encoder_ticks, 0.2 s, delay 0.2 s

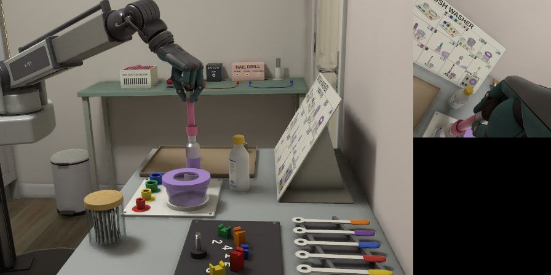R joints 50 106 250 12 -72 -21, 604 -578 245, -2 0 -100, 87 -48 -2, 8, tips 15 37 121, 24 61 122, 6 60 122, -8 29 64, -17 31 57. Torso joints 595. Base. Camera 495 -1719 466, 13 95 -28, 99 -14 -4
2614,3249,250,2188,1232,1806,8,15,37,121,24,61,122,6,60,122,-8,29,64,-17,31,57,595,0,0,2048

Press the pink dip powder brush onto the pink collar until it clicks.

2615,3241,247,2189,1240,1804,0,17,55,113,22,51,120,5,50,118,-8,29,63,-17,31,57,595,0,0,2048
